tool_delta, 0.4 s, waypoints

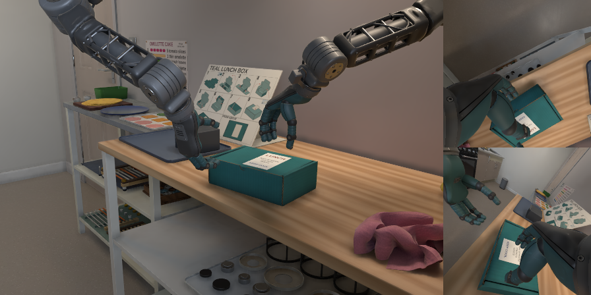R 133 244 956, -5 100 -3, -59 -1 81, 65, tips 15 7 125, 21 87 125, 4 87 125, -12 86 122. L -25 249 949, 63 29 72, 19 -96 22, 70, tips 15 -4 124, 21 -89 126, 4 -89 125, -13 -89 122. Base. Camera 1250, 0 27 96, 100 0 0

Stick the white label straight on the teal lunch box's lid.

R473430477500495511501t500500499i500500500m500501500r500500500 L500500500500500500501t500500500i500500500m500500500r500500500 B500500500
